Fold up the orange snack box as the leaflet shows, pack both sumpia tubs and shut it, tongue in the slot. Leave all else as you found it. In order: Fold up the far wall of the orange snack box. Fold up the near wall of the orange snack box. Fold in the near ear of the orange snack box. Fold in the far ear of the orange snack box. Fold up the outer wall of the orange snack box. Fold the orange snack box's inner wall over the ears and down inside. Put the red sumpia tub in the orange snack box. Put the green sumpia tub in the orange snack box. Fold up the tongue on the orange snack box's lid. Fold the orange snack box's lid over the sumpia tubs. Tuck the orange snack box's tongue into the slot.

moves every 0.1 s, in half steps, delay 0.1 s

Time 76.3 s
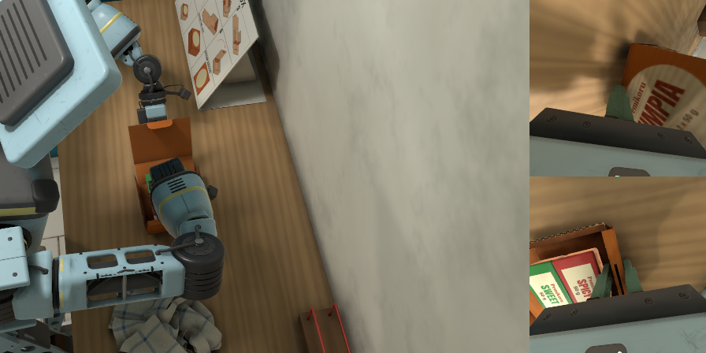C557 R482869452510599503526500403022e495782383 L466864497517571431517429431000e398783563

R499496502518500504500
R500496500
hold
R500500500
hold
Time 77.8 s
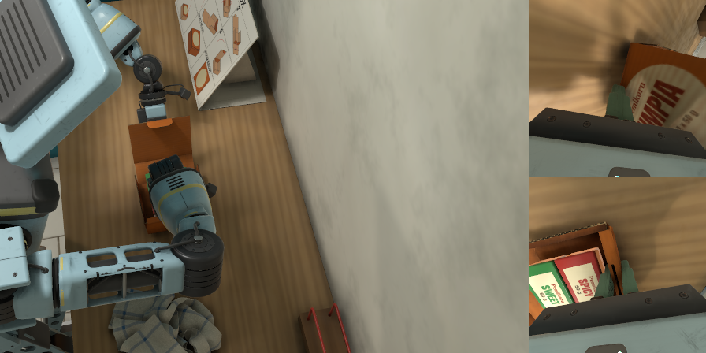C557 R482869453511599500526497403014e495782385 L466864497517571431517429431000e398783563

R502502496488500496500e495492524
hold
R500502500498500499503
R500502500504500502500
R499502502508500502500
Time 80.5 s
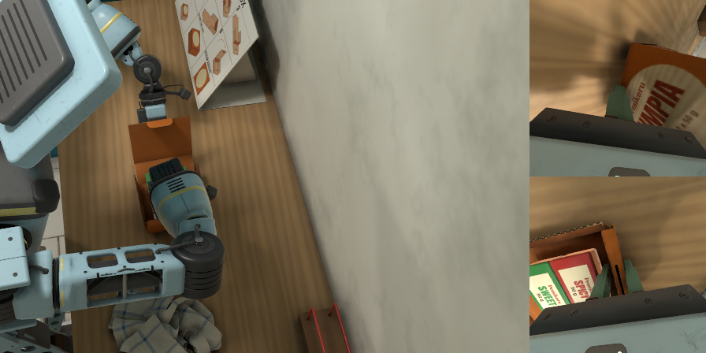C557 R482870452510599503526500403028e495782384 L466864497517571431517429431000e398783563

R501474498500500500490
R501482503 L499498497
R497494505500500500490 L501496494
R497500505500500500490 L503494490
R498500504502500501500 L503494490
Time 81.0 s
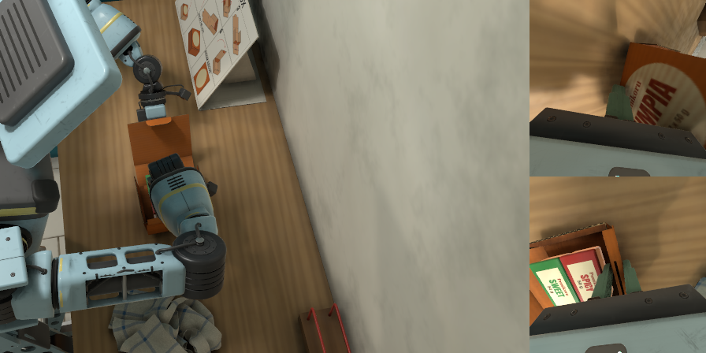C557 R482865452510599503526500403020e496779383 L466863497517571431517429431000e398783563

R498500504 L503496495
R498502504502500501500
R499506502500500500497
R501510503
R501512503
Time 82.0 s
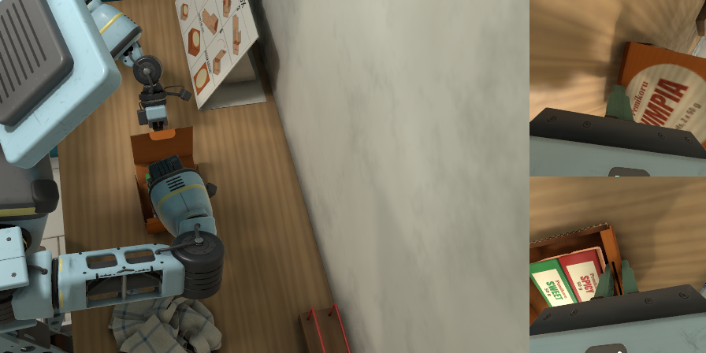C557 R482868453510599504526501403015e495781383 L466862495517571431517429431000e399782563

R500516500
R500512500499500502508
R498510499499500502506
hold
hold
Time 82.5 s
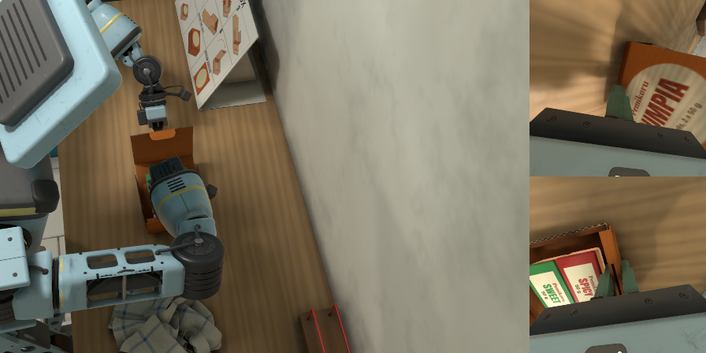C557 R482869453510599504526501403015e495782384 L466862495517571431517429431000e399783563

hold
hold
hold
R500508500496500498500
R499510502492500498500
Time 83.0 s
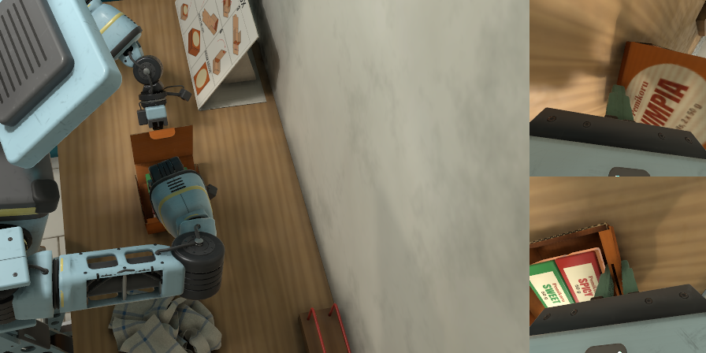C557 R482869453510599503526501403014e495782384 L466862495517571431517429431000e399782563

R499510502492500498500
R500512500494500499514
R499510502498500499503 L500504504
R499506502504500502506 L498506508
R500496500506500501500 L498508508
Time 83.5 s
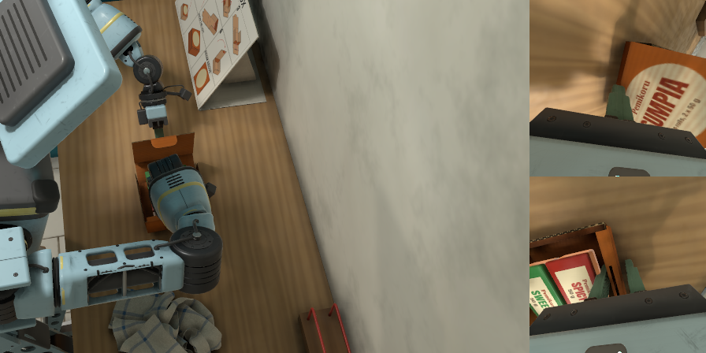C557 R482871453511599499526496403020e494783387 L466863496517571431517429431000e399783563

R502498496506500501500 L498508508
Re504492493
R501500498
hold
hold
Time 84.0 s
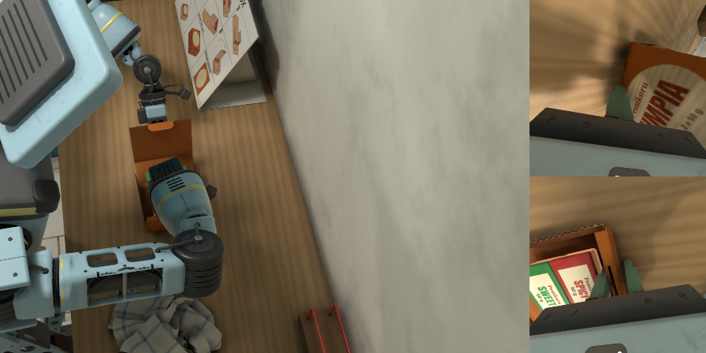C557 R482870453510599503526500403024e495782385 L466864497517571431517429431000e398783563

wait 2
R499500502
R498496504
R499480502
R500462500
R500446500
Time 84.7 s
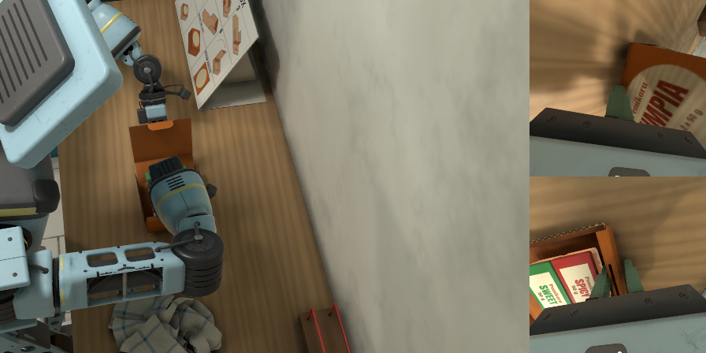C557 R482868453510599503526500403024e495781385 L466864497517571431517429431000e398783563

R498442499502496501500
R501456498509478496500
R502474496517458488500
R502488496522448487500e510484453
R501496498524444487500e507490450
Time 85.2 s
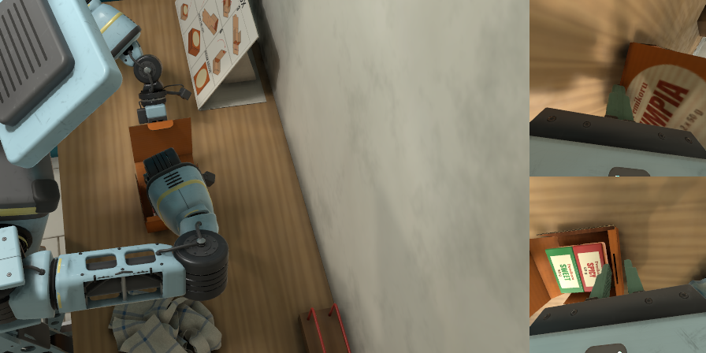C557 R482856453514598512541505409024e498773379 L466864497517571431517429431000e398783563

R501500498524444487500
R499500497525444486476
R496500498525442486500e503500445
R496498498524442487500
R495498497524444487500e499492453
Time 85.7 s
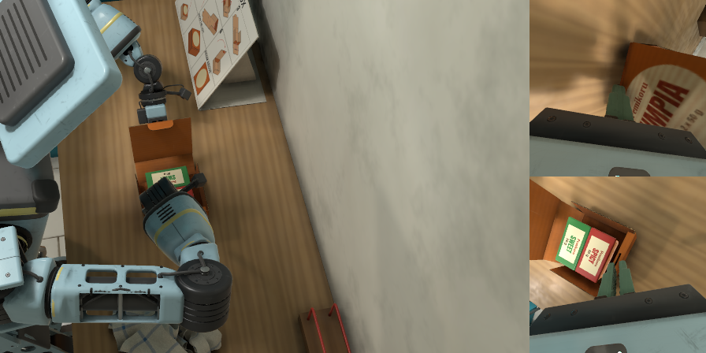C557 R482855452512590541583514446000e499772364 L466864497517571431517429431000e398783563

R495500497525444486500
R496498496525442486500
R495498493524444487500e498486472
R494498495524444487500e500468496
R492500494524446487500e502452523
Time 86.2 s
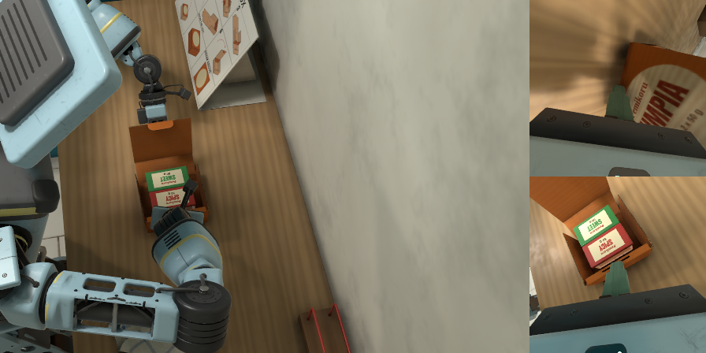C557 R480855451494577563600507500000e498769354 L466864497517571431517429431000e398783563

R496498498515466492500e501462525
hold
hold
hold
R496508516
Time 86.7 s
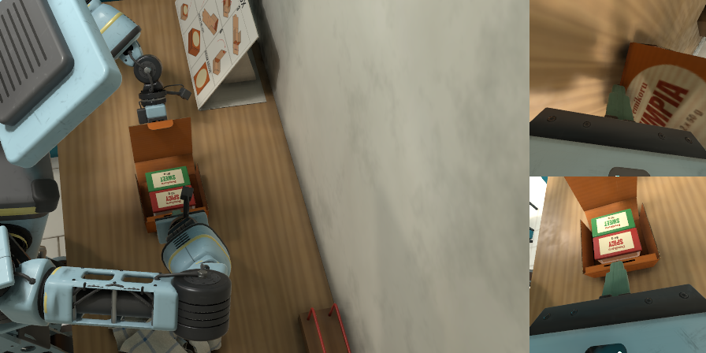C557 R479855450482571568597500526000e499763357 L466864497517571431517429431000e398783563

R492516530
R493524523 L499492497
R498526508 L500486496
R500516500 L502490492
L504498487
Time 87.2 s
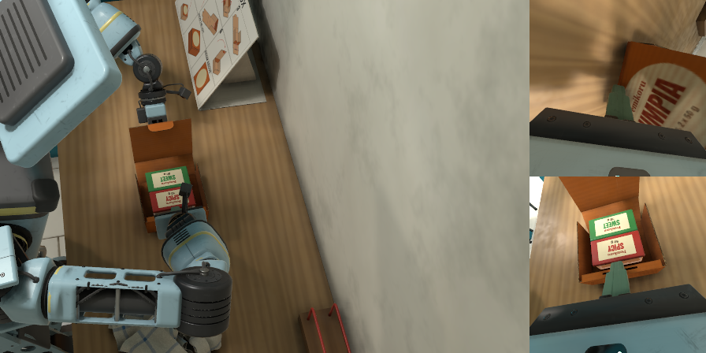C557 R478859455482571568597500526000e499768361 L466862497517571431517429431000e398782563

L508492475
L511484461502500501500
L512484459513500504500e547468490
L510490462525502508500e565448486
L508496470530502508500
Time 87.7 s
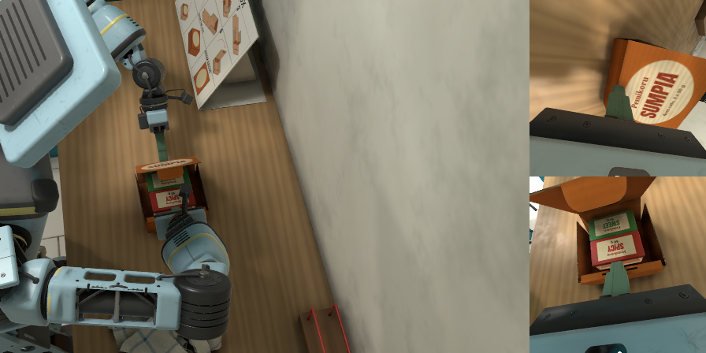C557 R478859455482570569597500526000e499769360 L468859489516574435518433428000e404779562

L505502480528500507500e559460476
R499502497 L504504491522498504500e535480484
R500496496 L501504498514498503500e518494491
R500492496 L502504501512500504500
R503490490 L500504500512500504500
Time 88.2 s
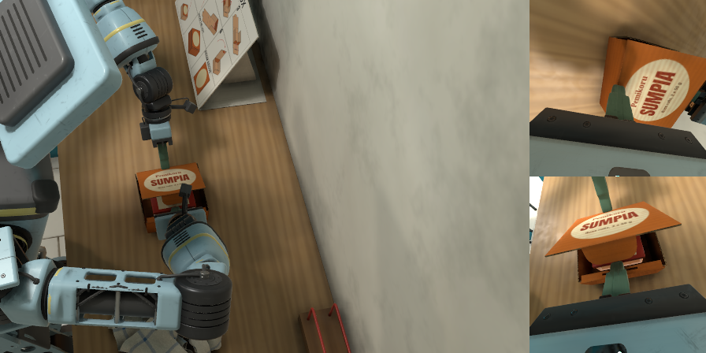C557 R478859454482571568597500526000e499768360 L469859485512587453521451415000e416770558

R512488463494500499500 L500504500512500504500
R517486439490500497500 L502504501510500503500
R512490454
R504498484
hold
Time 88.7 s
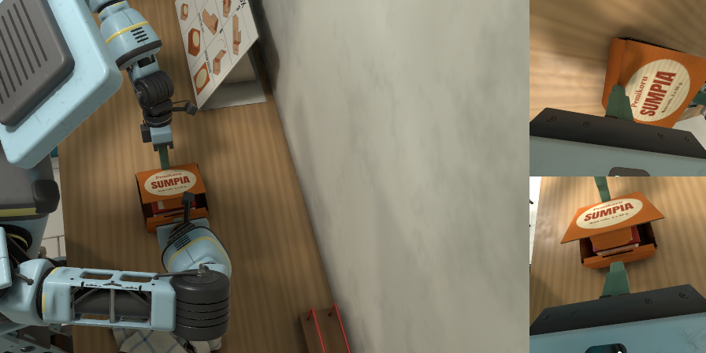C557 R481855445483574565597500525000e498760356 L469859485510591460522459411000e420768555

R501500503498500499500
hold
hold
R501496498492500498500 L499506502515500505500e517500488
R502492496484500496500 L498506504530500508500e534500477
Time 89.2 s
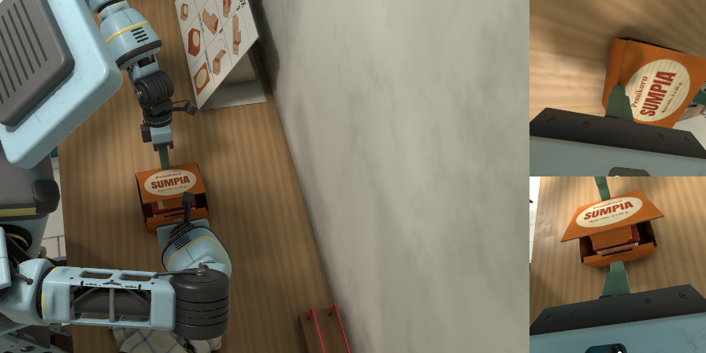C557 R481855445483574565597500526000e498759356 L469859485510591460522459411000e420768555

R502500505482500496500 L500508504526500506500
R496512516482500496500e493470572 L500506504518498504500
R496514522487500496500e493482564 L501506503
R496516522490500497500e494496553 L500508500504500502500
R495514520 L500508500504500502500
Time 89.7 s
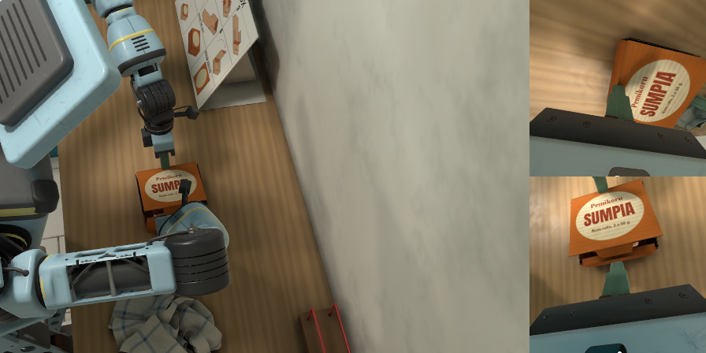C557 R480856447486583553597500526000e497750371 L469859485506597478523477405000e427766551

R496510516498500499500 L500508500505500503500
R500506509 L500508500513500504500
R501508503 L499508502524500505500
R500506500 L500508500528500507500
R500504500 L500510500523500507500
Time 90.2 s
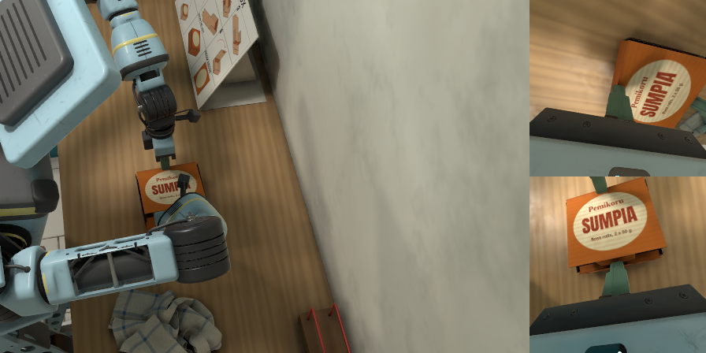C557 R479859451487585551597500526000e496751376 L469859485504599489524488404000e432764547

R501502503 L500510500513500504500
R500502504
R499500506
R499498506
R499498506
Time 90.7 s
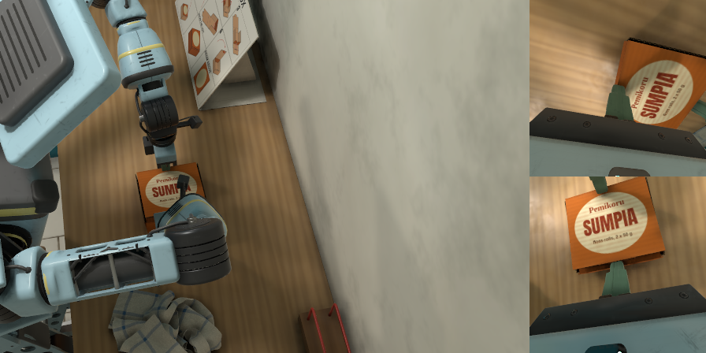C557 R479860451487585551597500526000e497752376 L469859485501600500524500403000e437763542

R498500508
hold
R500496504
R504486487
R511480470
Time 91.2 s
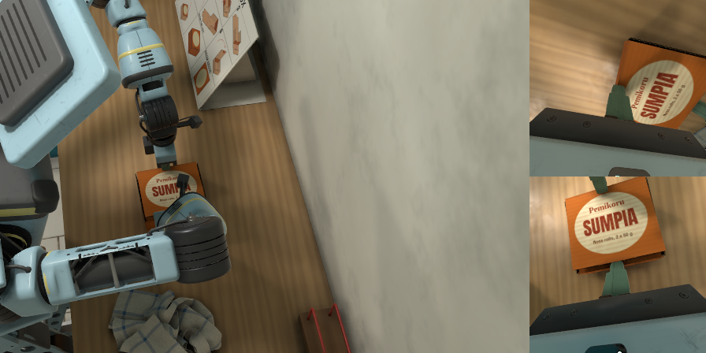C557 R479860451487585551597500525000e497752377 L469859485501600500524500403000e437763542

R508486475
hold
hold
R500502500
R500498504502500501500
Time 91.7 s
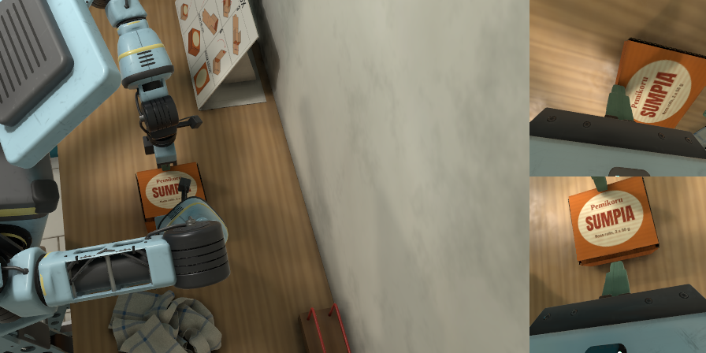C557 R480857447487585551597500526000e496748373 L469859485501600500524500403000e437763542

R495480524515500505500
R488468546530500508500
R486488551530500508500
R490516547521500506500
R495528529512500504500
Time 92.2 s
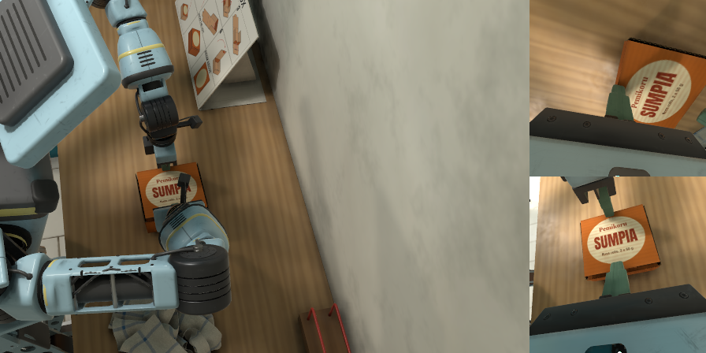C557 R478853455483575564597500526000e498758365 L469859485501600500524500403000e437763542

R500526509506500501500
R500520500
R500518500
hold
R500510500 L498506504
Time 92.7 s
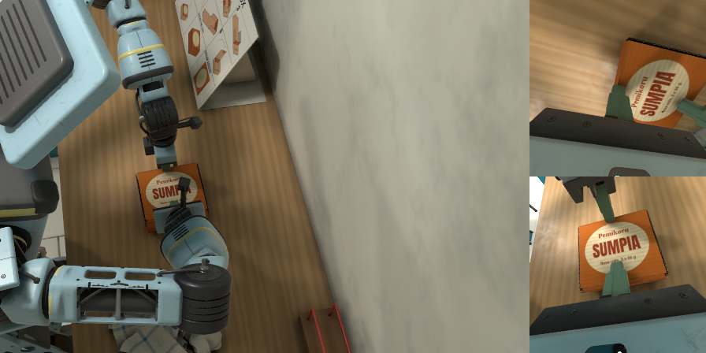C557 R477858458482570569597499526000e499769363 L469859485501600500524500403000e437763542

R500498500 L498496504
R500486500 L498486504
R500482500 L500484500
hold
hold
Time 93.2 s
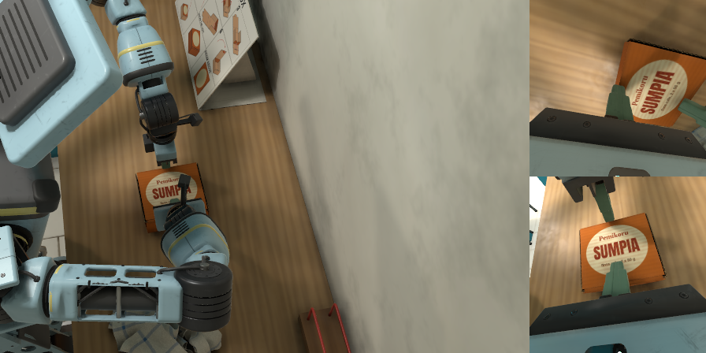C557 R477855459482570569597500526000e499767363 L469857486501600500524500403000e436762543

hold
R508464475497512501540e498482459 L500482513500522482540
R515432447496526500540e492476409 L499460524499544462540e436490555
R522430421494540499540e481496377 L496450525496552453540e412496568
R523450413492544498540e472514377 L496452525496552453540e401510569
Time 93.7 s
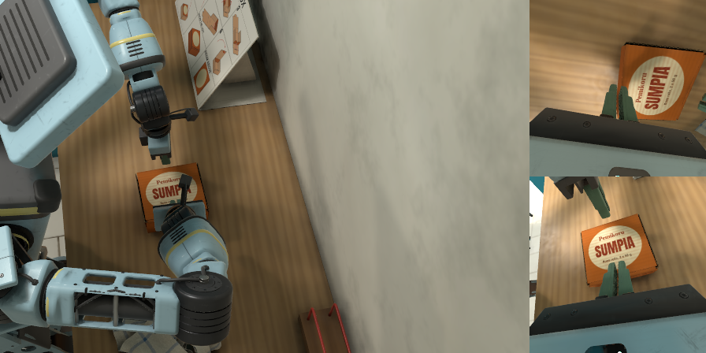C557 R479848453488572569599500516012e498764353 L469853488514599498508497400013e430760548

R518476442496530500540e479512425 L499452524498552454540e389518565
R507492481498510499539e492504476 L499454524498548459538e386520553
L498472517497530474500
L499490506498510490500
hold
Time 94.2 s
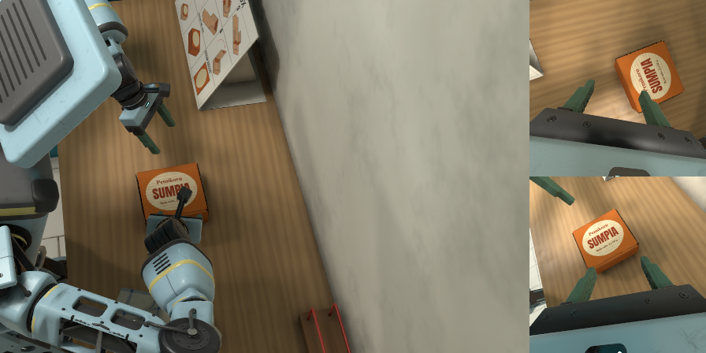C557 R482840441504574567600499495080e494765336 L468841494546587482464500407080e403763563

hold
hold
hold
L500502500
hold
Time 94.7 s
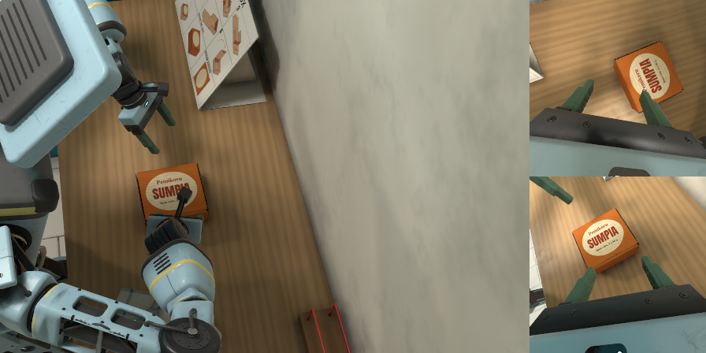C557 R483841440504574567600500495080e494766336 L468841494547587482464500407080e403764563

hold
hold
hold
hold
hold
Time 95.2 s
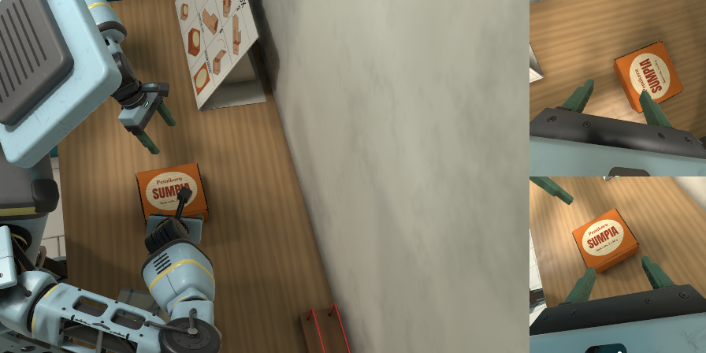C557 R483841440504574567600500495080e494766336 L468841494547587482464500407080e403764563

hold
hold
hold
hold
hold
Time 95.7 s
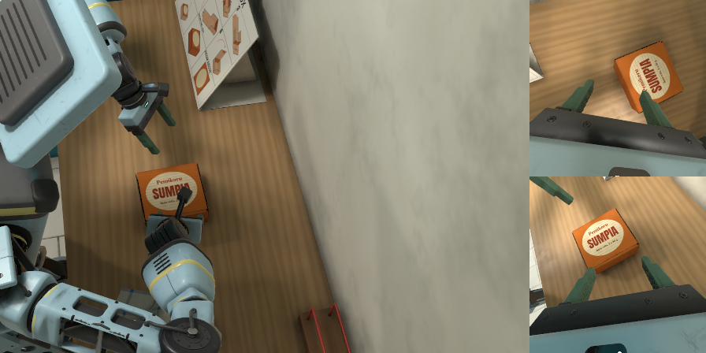C557 R483841440504574567600500495080e494766336 L468841494547587482464500407080e403764563

done
